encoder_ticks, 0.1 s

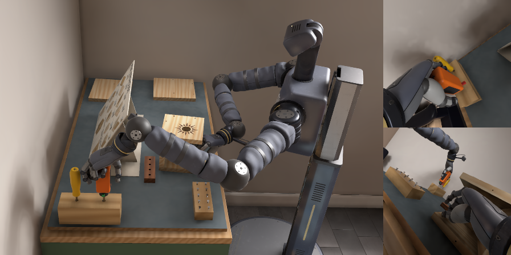R joints 71 -2 -105 113 -20 -60 93, 355 274 54, 40 62 -67, 37 57 74, 7, tips 15 42 125, 21 79 125, 4 50 125, -13 52 122, -28 53 109. L joints 79 73 -51 69 68 -79 11, 562 619 179, 0 0 -100, -94 -35 0, 68, tips 15 -5 125, 24 -89 125, 6 -88 125, -10 -40 66, -22 -39 60. Torso joints 621. Base. Camera 60 1582 1093, 20 -81 -55, -95 -29 8
2858,2028,853,3329,1822,1362,3110,7,15,42,125,21,79,125,4,50,125,-13,52,122,-28,53,109,2947,2878,1470,2830,2827,1149,2171,68,15,-5,125,24,-89,125,6,-88,125,-10,-40,66,-22,-39,60,621,0,0,2048

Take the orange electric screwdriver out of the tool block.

2858,2028,853,3329,1822,1361,3110,5,15,42,124,21,74,125,4,50,125,-13,51,122,-28,53,109,2947,2877,1470,2829,2827,1149,2170,68,15,-5,125,24,-89,125,6,-88,125,-10,-40,66,-21,-39,59,621,0,0,2048
